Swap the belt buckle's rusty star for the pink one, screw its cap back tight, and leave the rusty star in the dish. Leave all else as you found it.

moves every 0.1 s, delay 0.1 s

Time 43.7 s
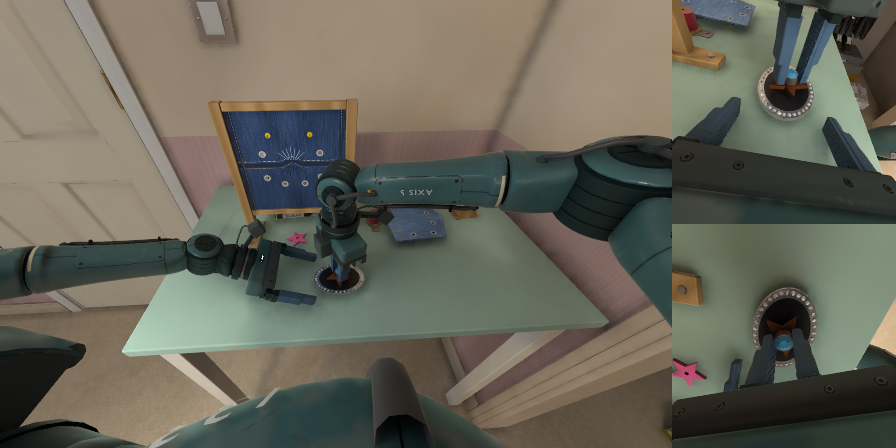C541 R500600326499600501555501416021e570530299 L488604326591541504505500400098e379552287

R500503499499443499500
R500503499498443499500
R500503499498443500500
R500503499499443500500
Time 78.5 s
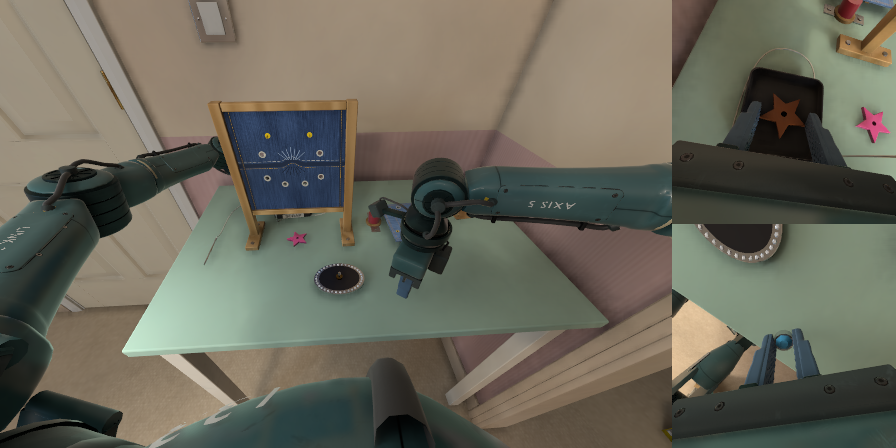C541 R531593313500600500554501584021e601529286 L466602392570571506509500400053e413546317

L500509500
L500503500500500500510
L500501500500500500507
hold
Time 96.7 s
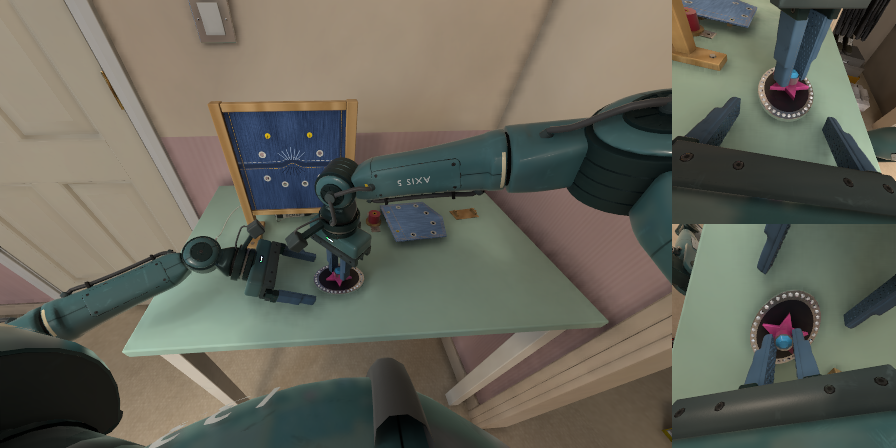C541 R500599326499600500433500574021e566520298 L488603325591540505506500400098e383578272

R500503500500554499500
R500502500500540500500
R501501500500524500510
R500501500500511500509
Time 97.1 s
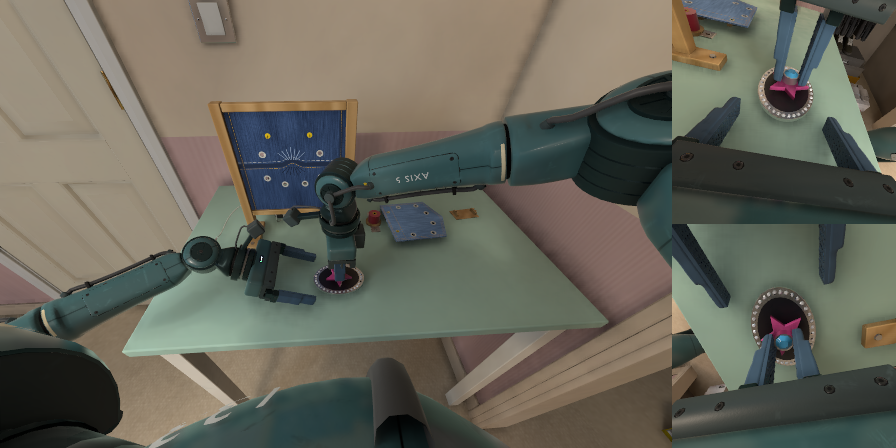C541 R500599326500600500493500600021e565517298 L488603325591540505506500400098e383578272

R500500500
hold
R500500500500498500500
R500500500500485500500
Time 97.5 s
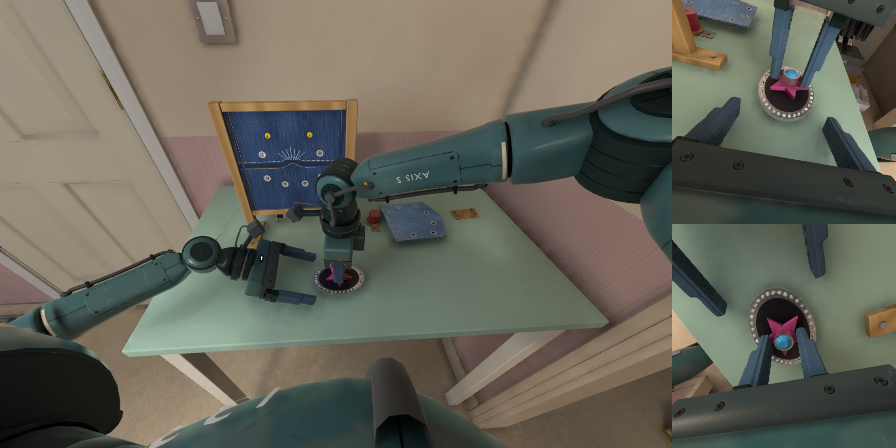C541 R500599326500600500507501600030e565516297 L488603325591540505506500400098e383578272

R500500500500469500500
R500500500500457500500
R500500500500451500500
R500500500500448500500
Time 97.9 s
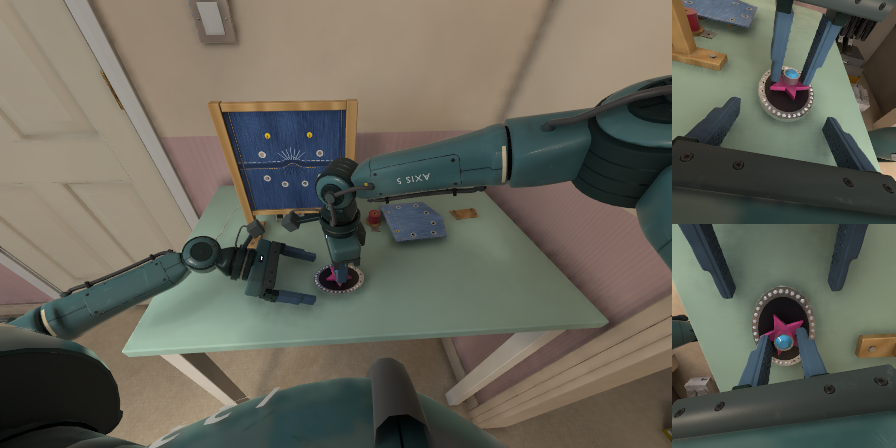C541 R500599326500600500478500597030e565518298 L488603325591540505506500400098e383578272

R500500500499447500500
R500500500499446500500
R499500500500446500500
R500500500500447501500e503503500
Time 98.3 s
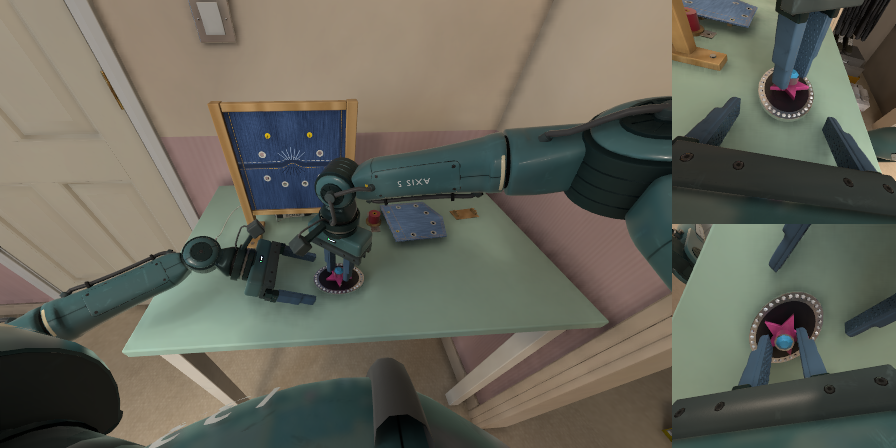C541 R500599326500600499412500548030e567522298 L488603325591540505506500400098e383578272

R500500499499447501500
R500500500500447500500
R500500500500447500500
R500500500500447500500
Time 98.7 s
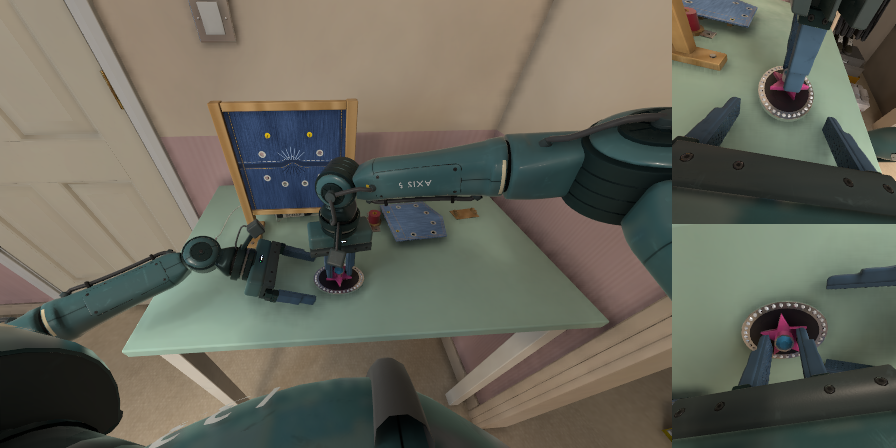C541 R500599326500600499403500474030e568524299 L488603325591540505506500400098e383578272

R500501500499447500500
R500501500499447500500
R500500500500447501500
R500500500500447501500
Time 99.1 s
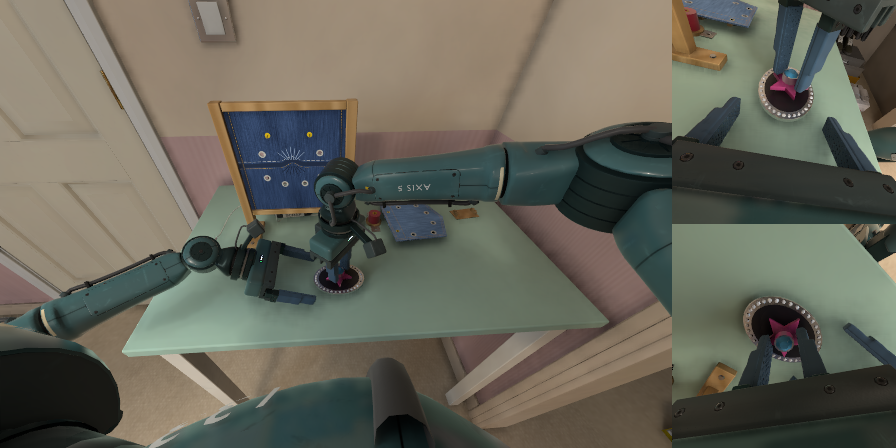C541 R500599326500600499440500420030e568527299 L488603325591540505506500400098e383578272

R500500500500447500500
R499500500499447500500
R499500500499447500500
R500500500500447500500
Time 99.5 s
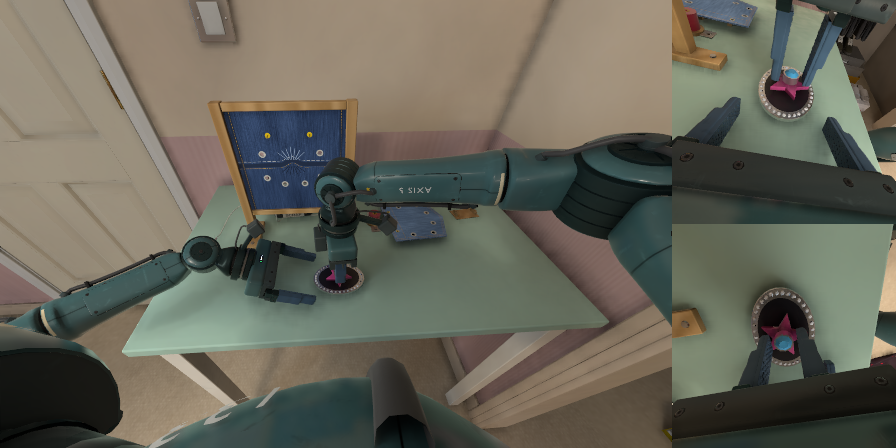C541 R500599326500600500522500402030e569530299 L488603325591540505506500400098e383578272

R500500500500449501500
R500500500499463501500e500500500
R500501500499479500500
R500500500500491500500
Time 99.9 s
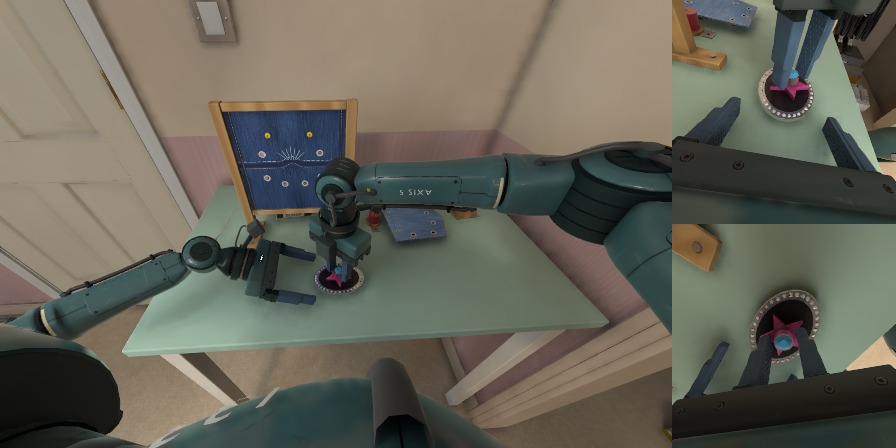C541 R500599326499600499578500438030e570531299 L488603325591540505506500400098e383578272

hold
hold
R500500500500500500470
hold
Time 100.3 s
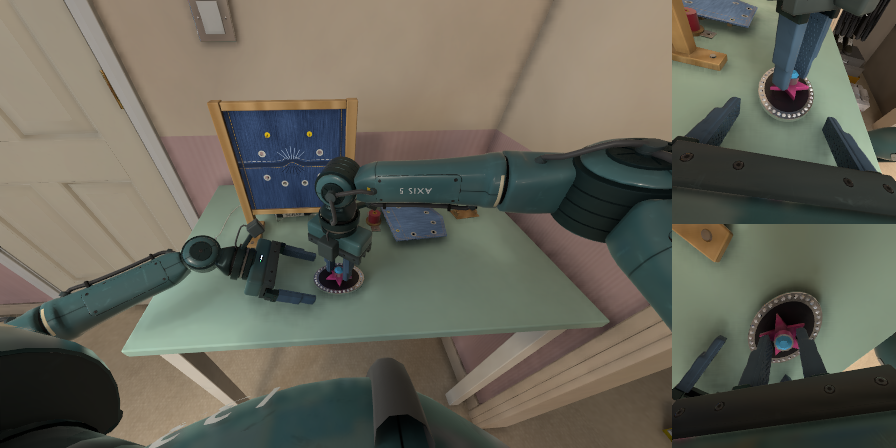C541 R500599326499600499583500444030e570530299 L488603325591540505506500400098e383578272

hold
hold
hold
hold
R500502500500509500500
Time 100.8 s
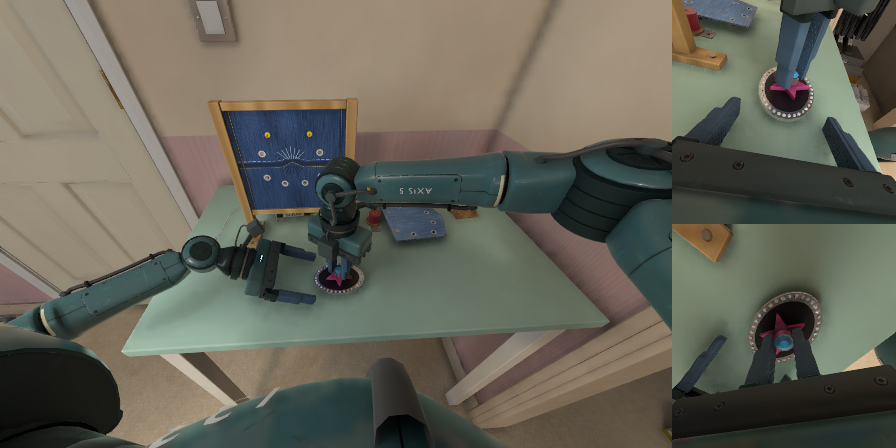C541 R500599326499600499583500444021e570530299 L488603325591540505506500400098e383578272

R500503500500519499500
R500503500500534499500
R500503500500546500500
R500503500501553500500
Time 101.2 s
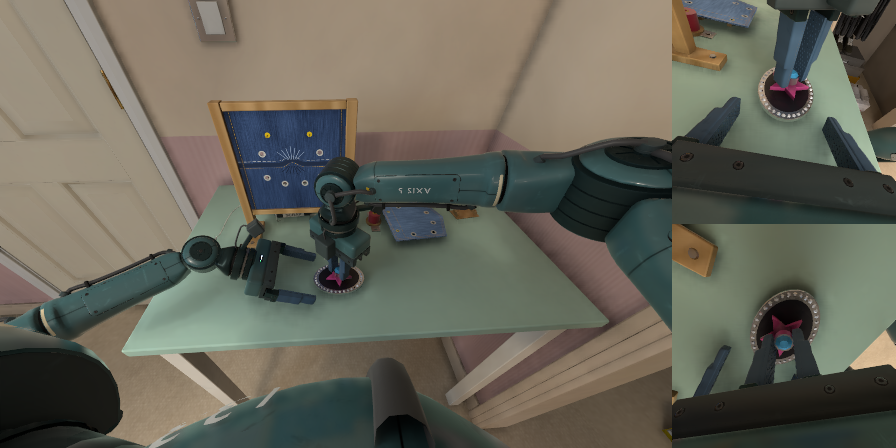C541 R500599326500600499566500425021e569530299 L488603325591540505506500400098e383578272

R500503500501555499500
R500503500500556499500
R500503500500556500500
R500503500500556500500
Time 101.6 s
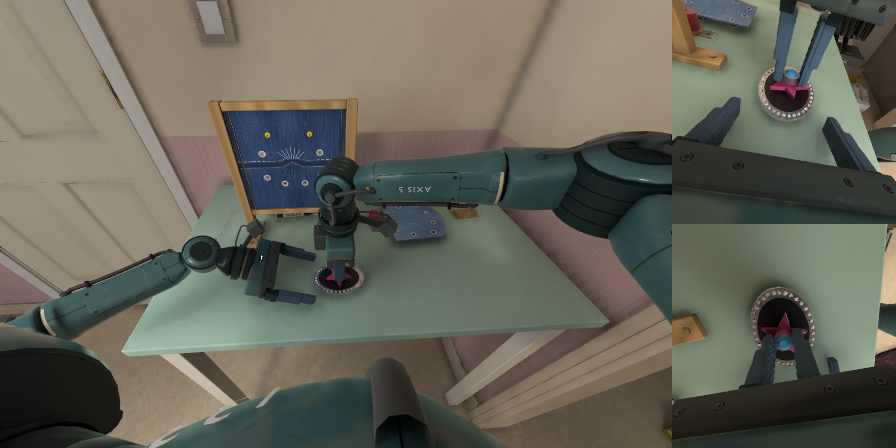C541 R500599326500600500505500400021e569529299 L488603325591540505506500400098e383578272

R501503500500555499500e496493500
R501503500500555499500
R501503500501556499500
R501503500501556499500
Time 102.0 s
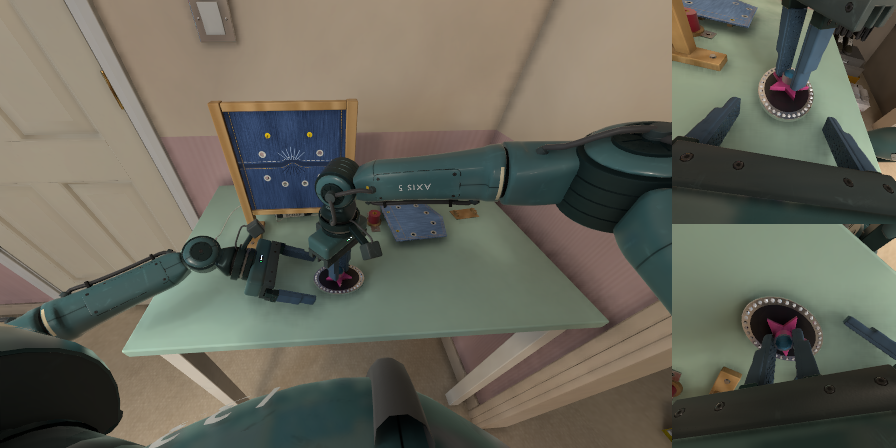C541 R500599326499600499426499433021e569526299 L488603325591540505506500400098e383578272

R501503500500555499500
R501503500500555499500
R501503500500556499500
R501503500500556499500
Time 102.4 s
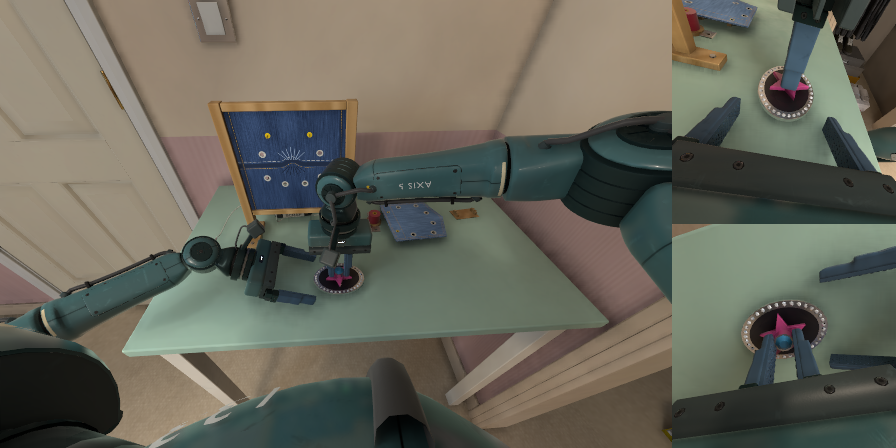C541 R500599326499600500400499505021e568524299 L488603325591540505506500400098e383578272

R501503500500555499500
R501503500500555499500e495489498
R501502500500556499500
R500502500500556499500
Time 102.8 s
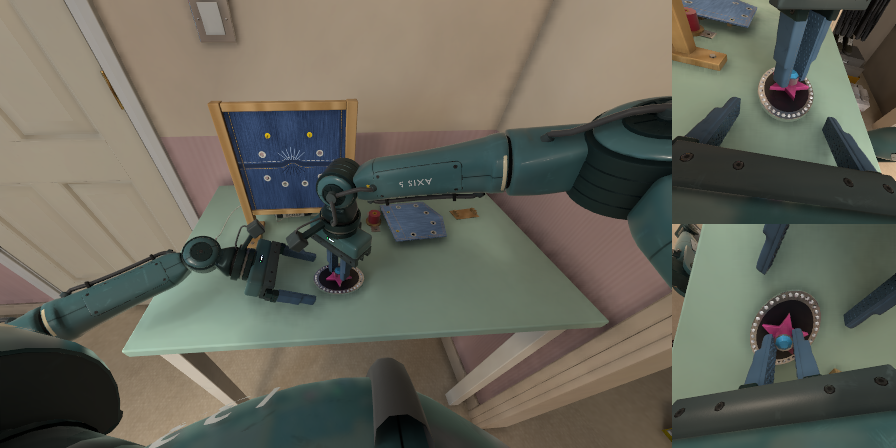C541 R500599326499600500433499574021e567521298 L488603325591540505506500400098e383578272

R500502500500553499500
R500501500500539499500
R501501500500524499510
R500500501500511500509
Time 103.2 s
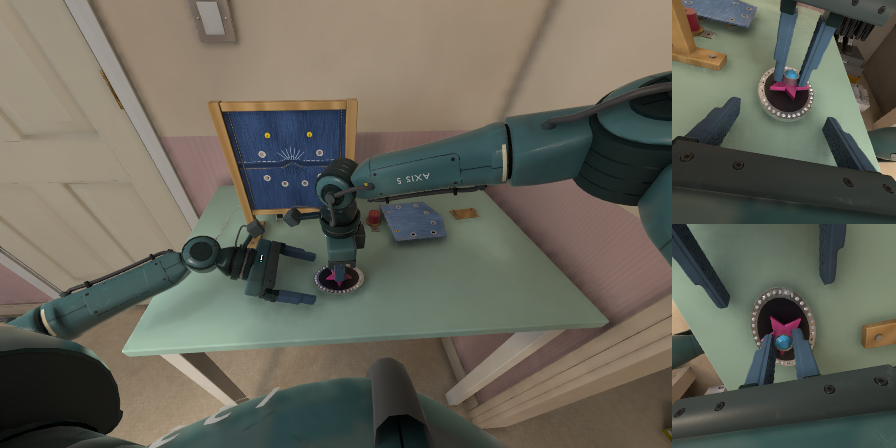C541 R500599326499600500497500600021e565517297 L488603325591540505506500400098e383578272

R500500500
hold
R500500500499498500500
R500500501499485500500
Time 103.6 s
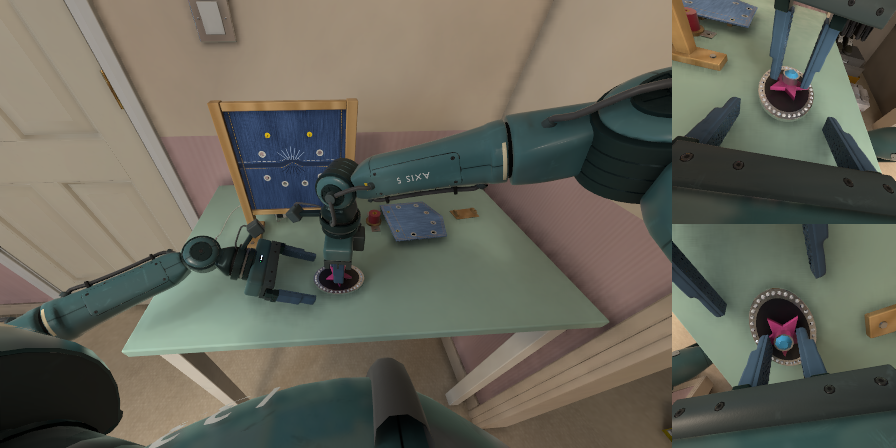C541 R500600326499600500507500600030e565516297 L488603325591540505506500400098e383578272

R500500500500469500500
R500500500500457500500
R500500499500450500500
R500500500500447500500
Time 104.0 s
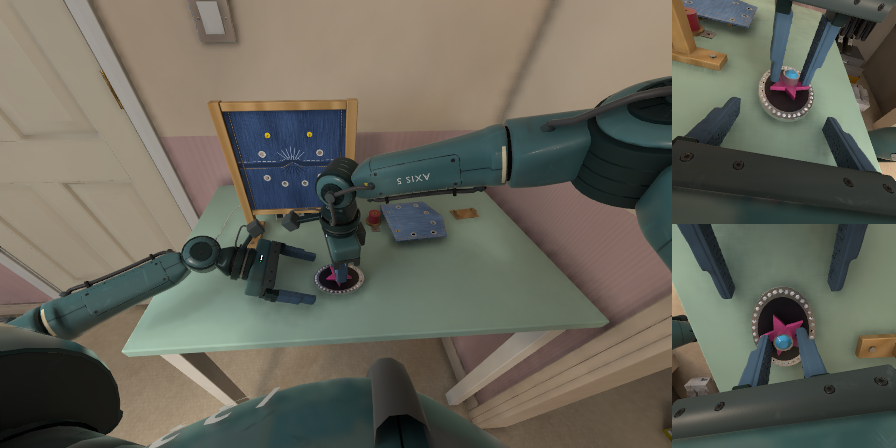C541 R500599326500600499470500595030e566519298 L488603325591540505506500400098e383578272

R500500500500447500500
R500500500500447500500
R500500500499447500500
R500500500499447500500
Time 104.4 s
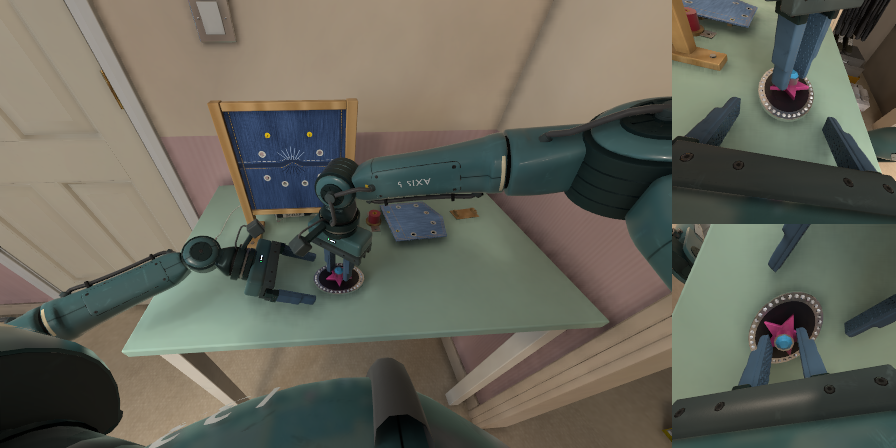C541 R500599326500600500412500548030e567522298 L488603325591540505506500400098e383578272

R499500500500447501500
R500500500500447501500
R500500499500447500500
R500500500500447500500
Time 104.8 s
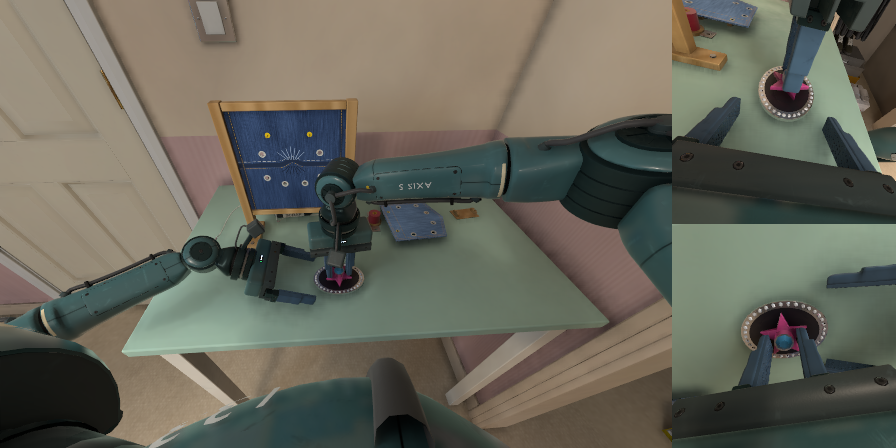C541 R500599326499600500401499483030e568526299 L488603325591540505506500400098e383578272

R500500500499446500500
R500500500499447500500e501502500
R500501500500447500500
R500500500500447501500
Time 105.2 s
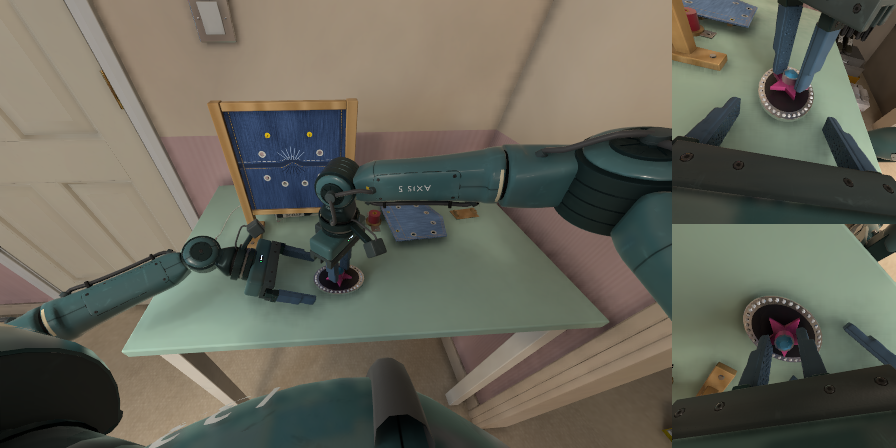C541 R500599326500600499440499420030e569528299 L488603325591540505506500400098e383578272

R500500500499447501500
R500500500499447500500
R500500500500446500500
R500500500500446500500
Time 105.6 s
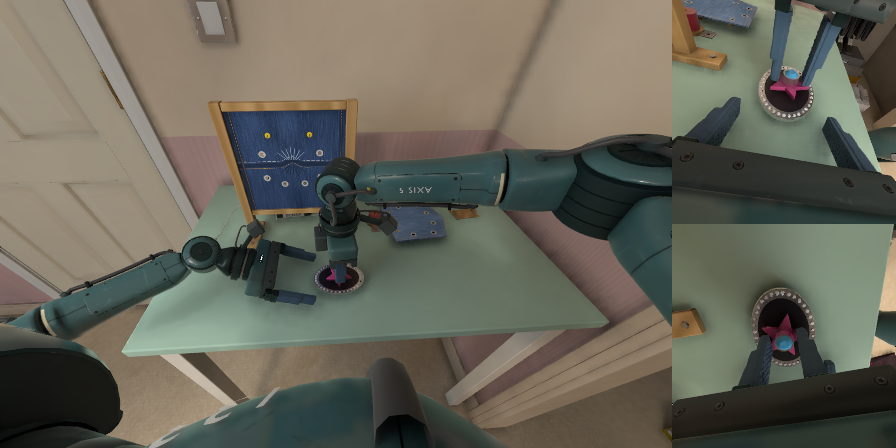C541 R500599326500600499522499402030e569530299 L488603325591540505506500400098e383578272

R500500500500450500500
R499500500499464500500
R500500500499479500500
R500501500500491500500
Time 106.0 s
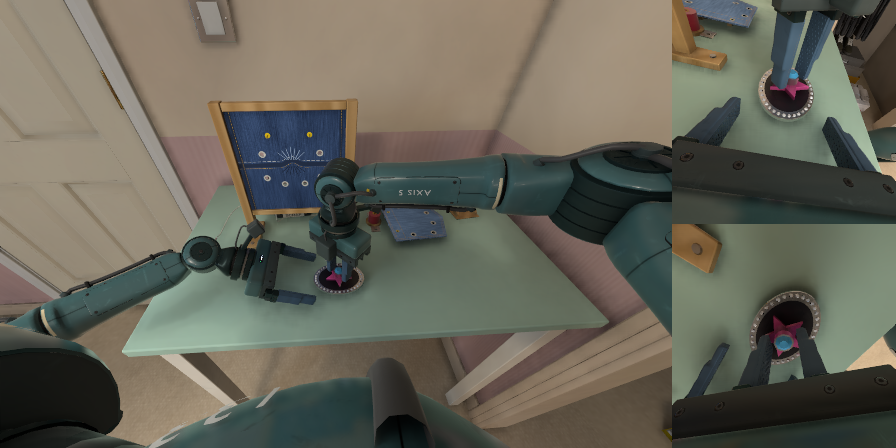C541 R500599326500600500578500437030e570531299 L488603325591540505506500400098e383578272

hold
hold
R500500500500500500470
hold
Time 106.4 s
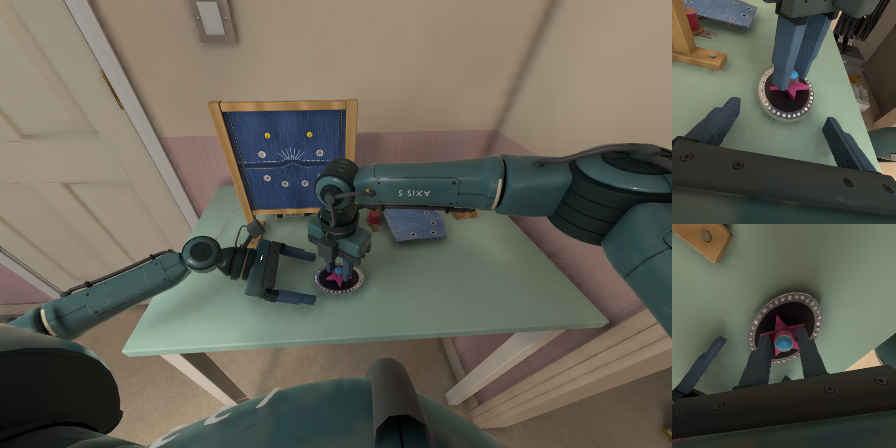C541 R500599326500600500583500444030e570532299 L488603325591540505506500400098e383578272

hold
hold
hold
hold
R500501500500508500500
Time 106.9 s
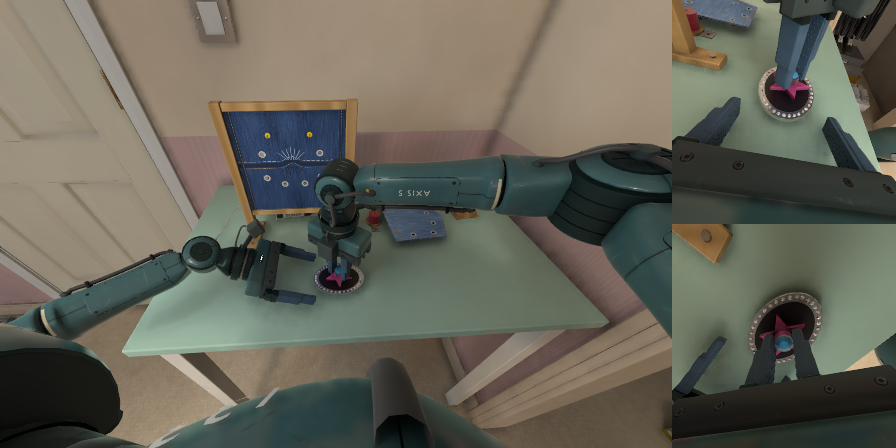C541 R500599326500600500583500444021e570532299 L488603325591540505506500400098e383578272

R500502500500519500500
R500503500500534500500
R500503500500547500500e498495500
R500503500501553500500
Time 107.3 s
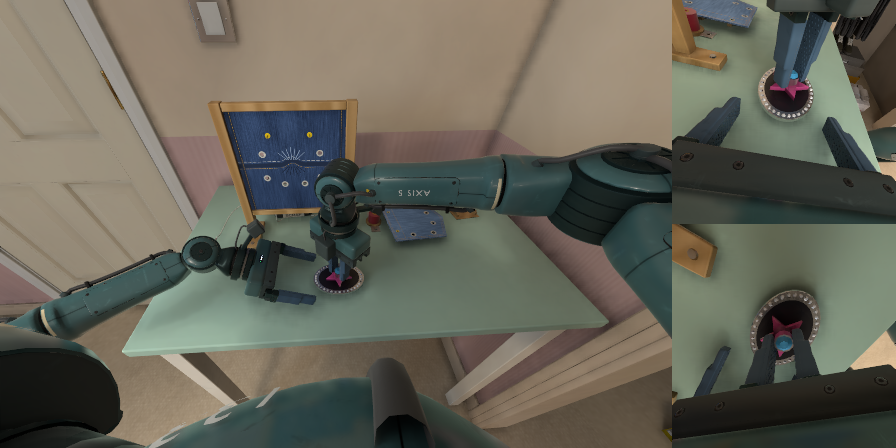C541 R500600326500600499566500425021e570532299 L488603325591540505506500400098e383578272

R500502500501555500500
R500502500500555500500
R500502500500556499500
R500502500501556499500
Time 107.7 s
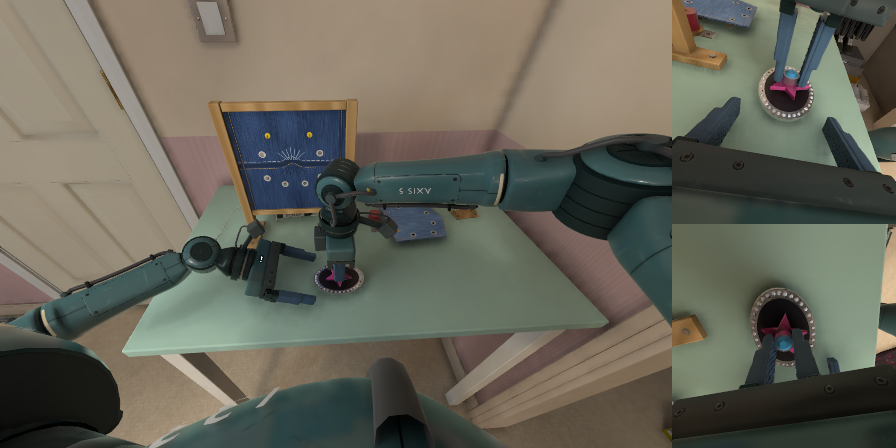C541 R500600326499600499495499400021e569529299 L488603325591540505506500400098e383578272

R500502500501555499500
R500502500501555500500
R500502500501555499500
R500502500500555499500e497492499
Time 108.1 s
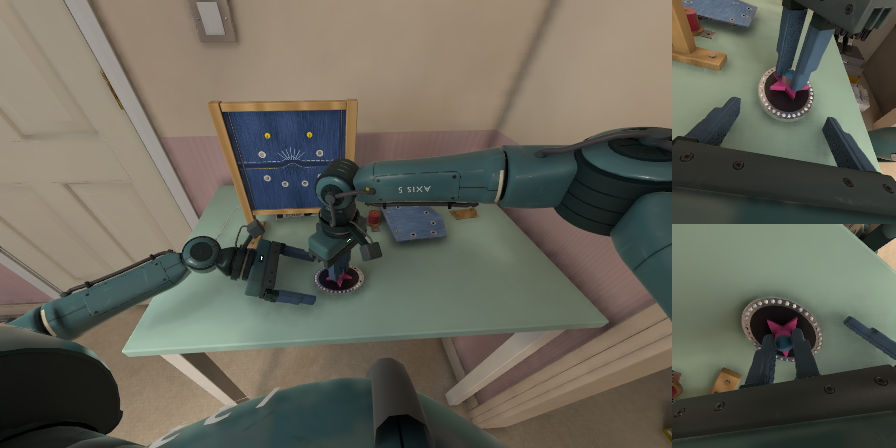C541 R500600326500600499433499426021e569528299 L488603325591540505506500400098e383578272

R500502500500556499500
R500502500501556499500
R500502500501555499500
R500502500500555499500
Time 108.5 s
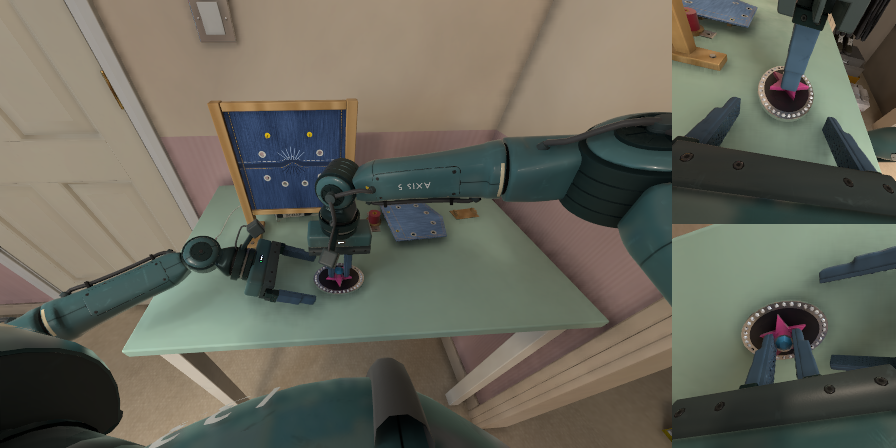C541 R500600326499600500400499506020e568524299 L488603325591540505506500400098e383578272

R500502500500555500500
R500502500500556499500
R500502500500556499500
R500502500500555499500
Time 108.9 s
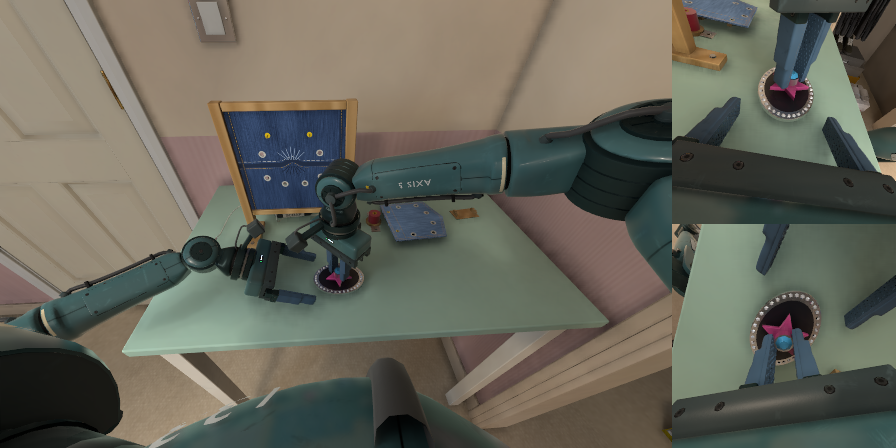C541 R500600326499600500434500575021e567522298 L488603325591540505506500400098e383578272

R500502500500552500500e495489498
R500501500500539500500
R501500500500524500510
R500500500500511500500
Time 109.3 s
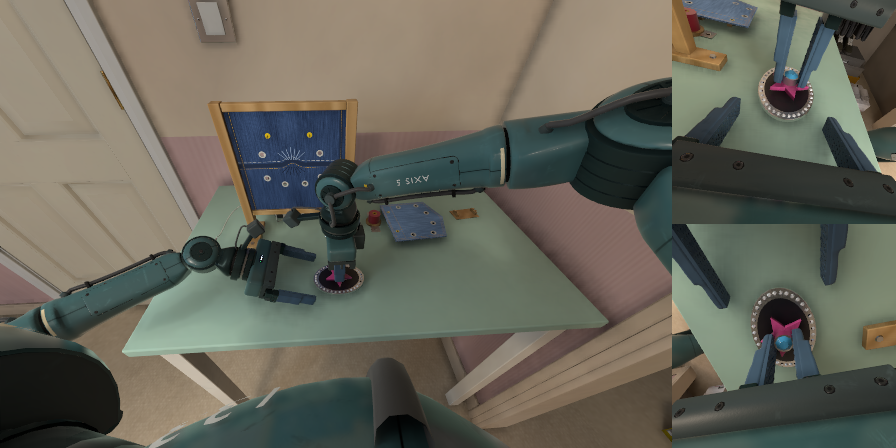C541 R500600326499600500497500600021e565518298 L488603325591540505506500400098e383578272

R500499500500504500500
hold
R500500501500497500500
R500500501500484500500
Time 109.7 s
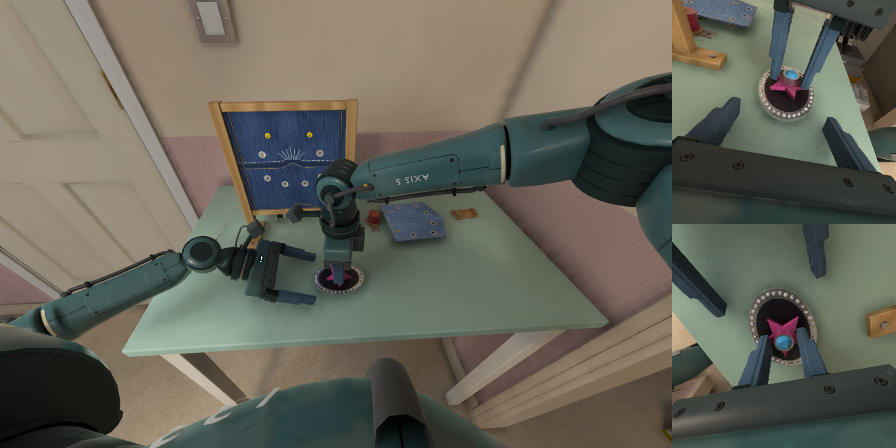C541 R500600326500600499507501600031e565518298 L488603325591540505506500400098e383578272

R500500500500469500500
R500500499500457500500
R500500500500449500500
R500500500499446500500
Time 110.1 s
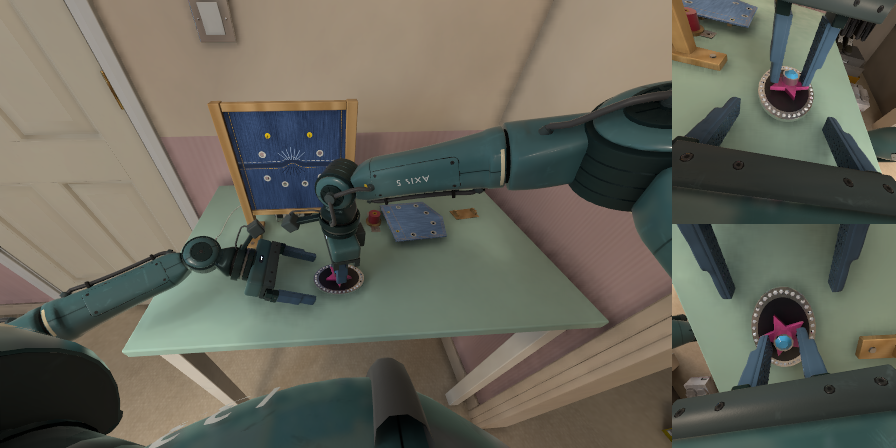C541 R500600326500600500477500597031e566519298 L488603325591540505506500400098e383578272

R501500500499445500500
R500500500500445500500
R500500500500445500500
R499500500499445501500
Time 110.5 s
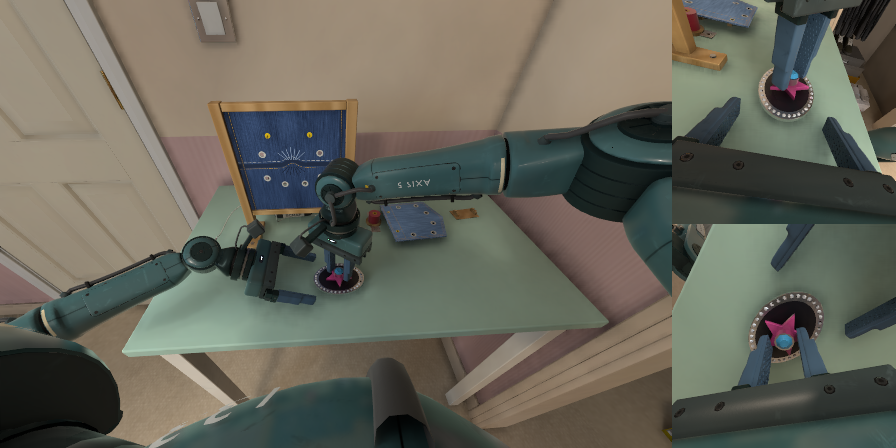C541 R500600326500600500411500545031e567523299 L488603325591540505506500400098e383578272

R500500500499445501500
R500500500500445501500
R500500500500445500500
R500500500500445500500
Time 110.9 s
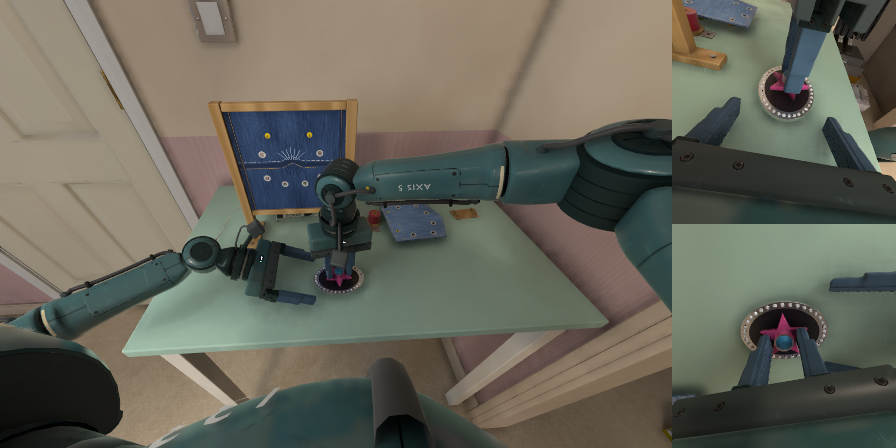C541 R500600326499600499405499469031e568526299 L488603325591540505506500400098e383578272

R500501499500445500500
R500501500500445500500
R500500500499445500500
R500500500499445501500e501502500
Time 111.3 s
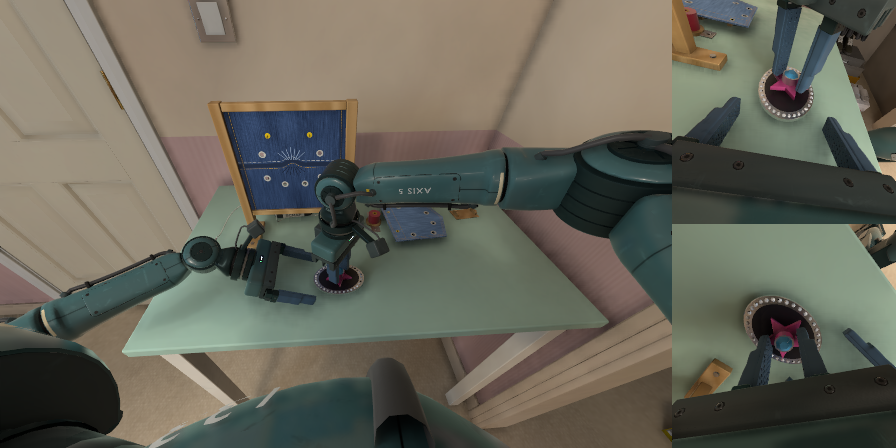C541 R500600326500600500455500410031e569529299 L488603325591540505506500400098e383578272

R500500500499445501500
R500500500500445500500
R500500500500445500500
R500500500500445500500
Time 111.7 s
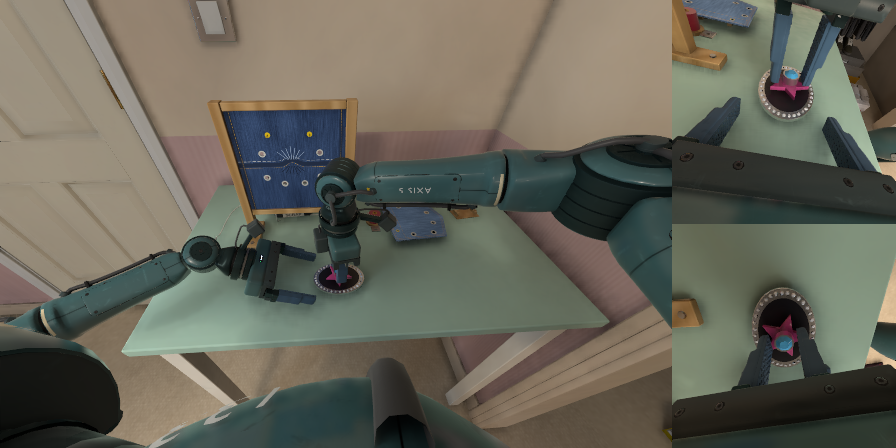C541 R500599326500600500532500405031e569530299 L488603325591540505506500400098e383578272

R500500500499445501500
R500500500499445501500
R500500500500448500500
R500500500500463500500
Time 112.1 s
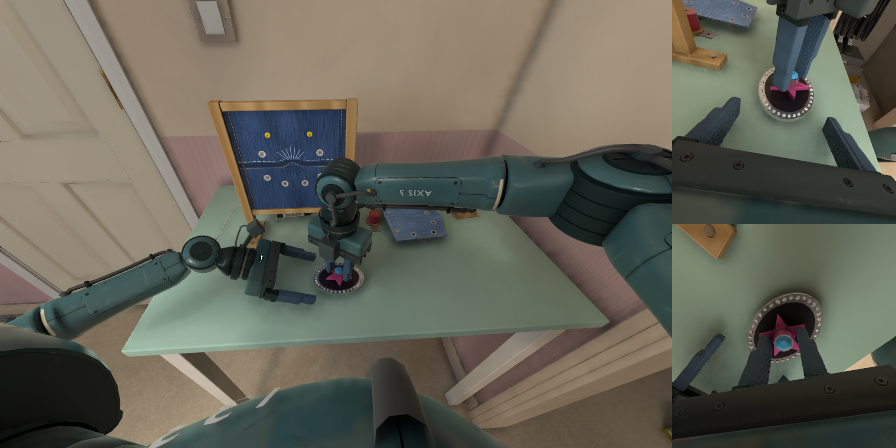C541 R500599326499600499585500448031e570532299 L488603325591540505506500400098e383578272

R500500500500479500500
R500500500500491500500
hold
hold
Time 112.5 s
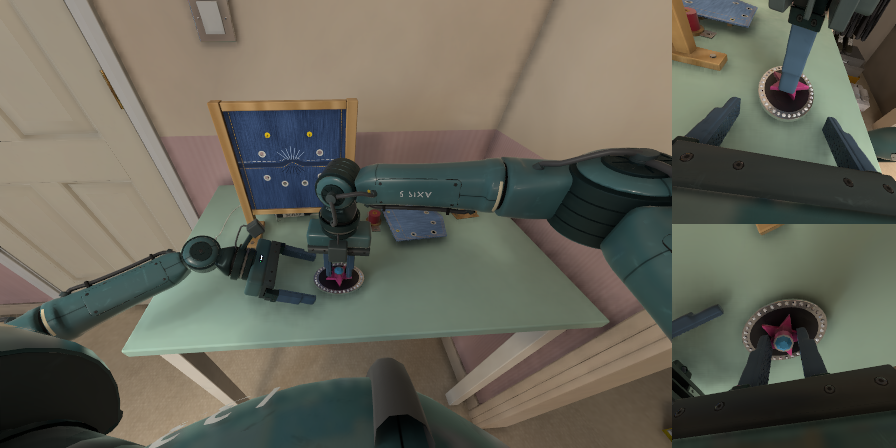C541 R500599326500600500600500493031e570533299 L488603325591540505506500400098e383578272

R500500500500500500469
hold
hold
hold
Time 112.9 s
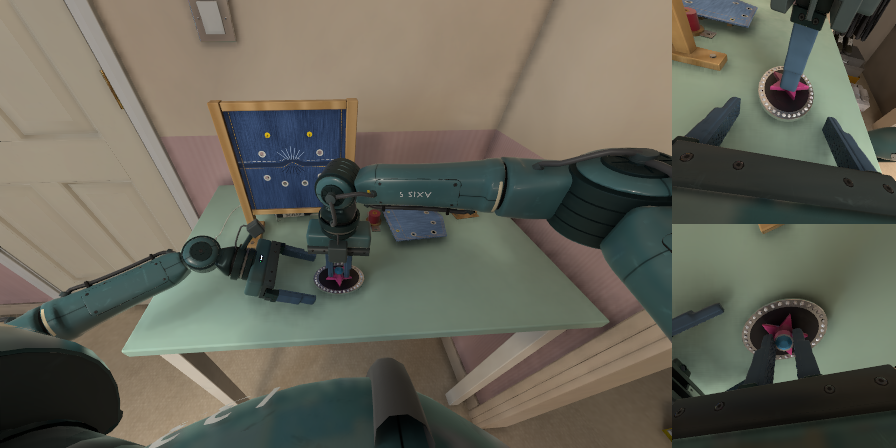C541 R500599326500600500600500493021e570533299 L488603325591540505506500400098e383578272

hold
hold
R500501500500509500500
R500503500500519500500
R500503500500535500500
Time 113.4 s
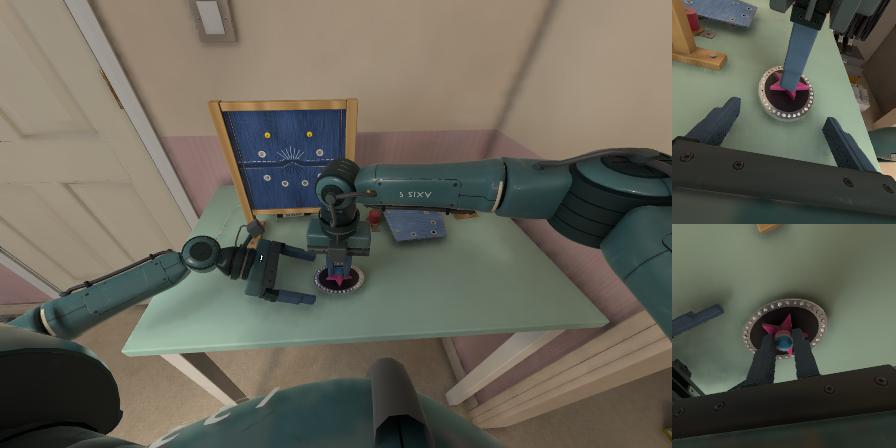C541 R500599326500600500600500492021e570533299 L488603325591540505506500400098e383578272

R500503500500548500500e498495500
R500503501500555499500
R500503501500556499500
R500503501501557500500
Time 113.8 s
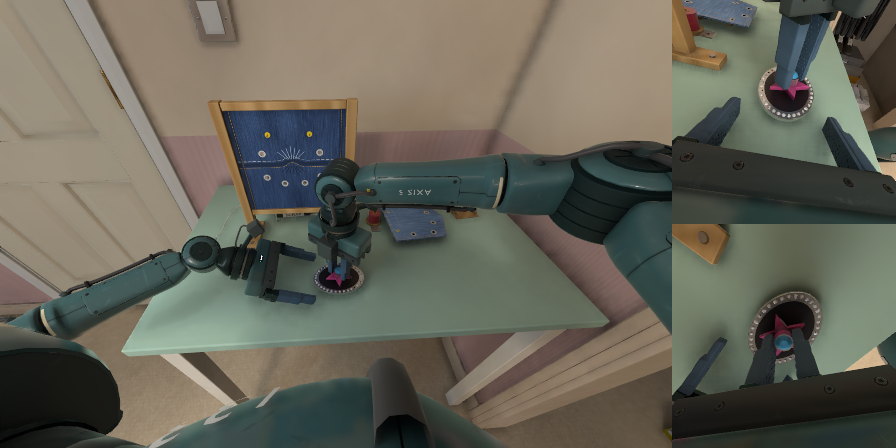C541 R500599326500600499575500434021e569531299 L488603325591540505506500400098e383578272

R500503500501557500500
R500503500500557499500
R500503501500557499500
R500503501501557499500
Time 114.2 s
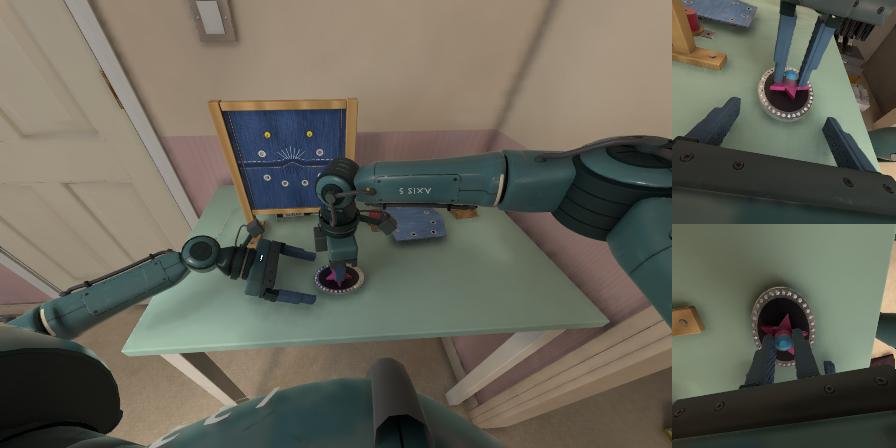C541 R500599326499600499504499400021e569530299 L488603325591540505506500400098e383578272

R500503501501557499500
R501503500501557499500
R501503500501557500500e497493500
R501503500501557499500
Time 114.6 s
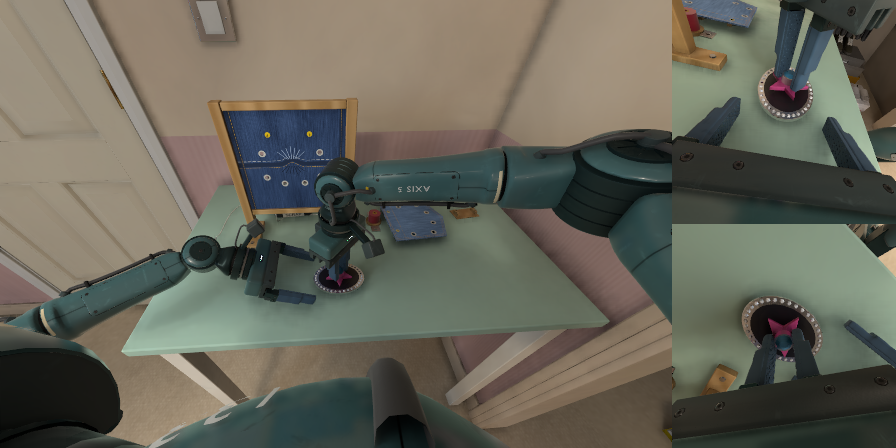C541 R500599326500600499430499428021e569528299 L488603325591540505506500400098e383578272

R501503500500557499500
R501503500500557499500
R501503500500557499500
R501503500500557499500
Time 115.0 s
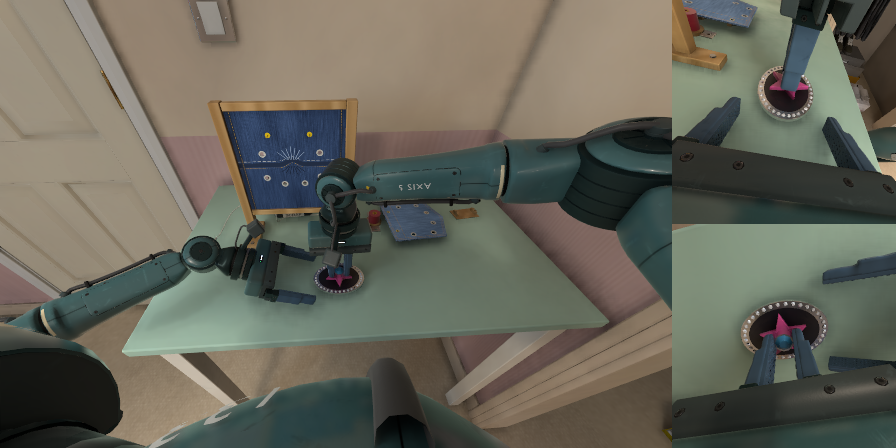C541 R500600326499600499400499501021e568525299 L488603325591540505506500400098e383578272

R501503500500557499500
R501502500500557499500
R501502500500557499500
R501502500500557499500
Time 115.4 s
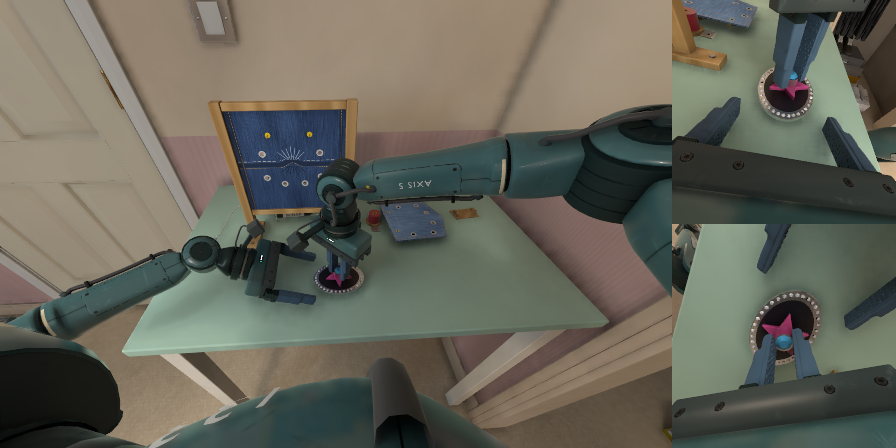C541 R500600326499600500425500566021e568523299 L488603325591540505506500400098e383578272

R501502500500554499500e494488498
R501501500500540499500
R500500500500524499510
R500500500500511499500
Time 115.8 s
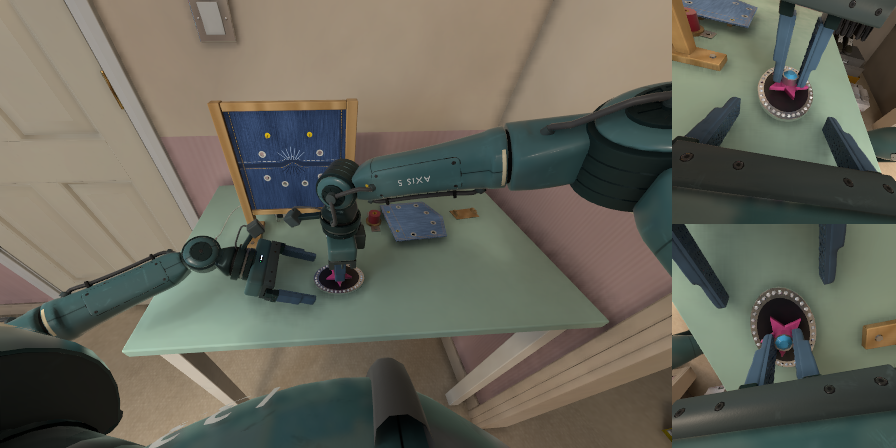C541 R500600326499600500497500600021e566519298 L488603325591540505506500400098e383578272

hold
hold
R500500500500497500500
R500500500499484500500
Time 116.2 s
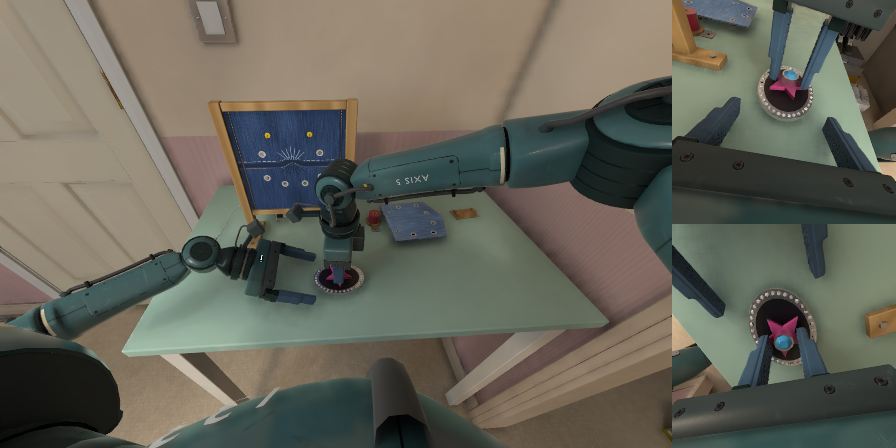C541 R500600326500600500507500600031e565518298 L488603325591540505506500400098e383578272

R500500500499469500500
R500500500500457501500
R500500500500449501500
R500500500500446500500
